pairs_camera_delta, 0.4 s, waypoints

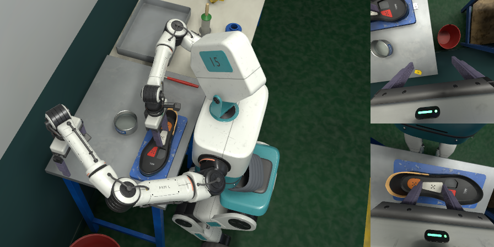R -92 51 1709, 10 60 80, -29 78 -55, 65. L -384 114 1487, -3 52 85, -31 81 -50, 128. Base. Camera 1530, 3 -52 -85

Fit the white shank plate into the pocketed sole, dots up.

R: position x=+0 y=+2 z=+4 rotation rx=+3.1 ry=-2.4 rz=+1.6 grip=-12 | L: position x=+0 y=+0 z=+0 | base forward=+0 left=+0 turn_left=+0.0
